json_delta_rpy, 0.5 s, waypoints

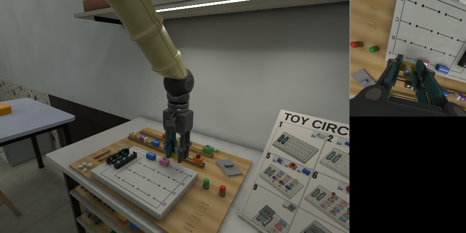R 710 -547 894, 0 0 -100, 46 89 0, 33. Camera 196 -602 1213, 93 12 -35, 13 -99 1

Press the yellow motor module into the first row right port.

{"arm": {"position": {"x": -13.8, "y": -9.5, "z": -18.2}, "rotation": {"roll": -0.2, "pitch": 0.3, "yaw": -0.1}, "grip": 0.22}}
